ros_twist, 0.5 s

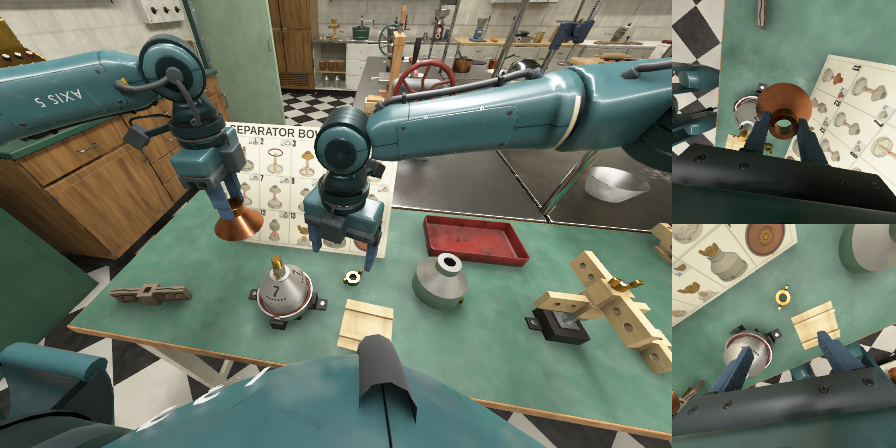R 371 41 1030, 0 0 -100, -28 -96 0, 90. L 405 248 1089, 1 -1 -100, 100 7 0, 36. Base. Camera 111 13 1356, 71 11 -69, 15 -99 0

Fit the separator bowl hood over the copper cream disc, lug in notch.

right_twist: {linear: {x: 0.056, y: -0.235, z: -0.005}, angular: {x: 0.00, y: 0.00, z: 1.21}}
right_gripper: {position: 0.090}
left_twist: {linear: {x: -0.101, y: -0.138, z: -0.009}, angular: {x: 0.01, y: 0.01, z: 0.00}}
left_gripper: {position: 0.001}
cmd_vel: {linear: {x: 0.000, y: 0.000}, angular: {z: 0.000}}
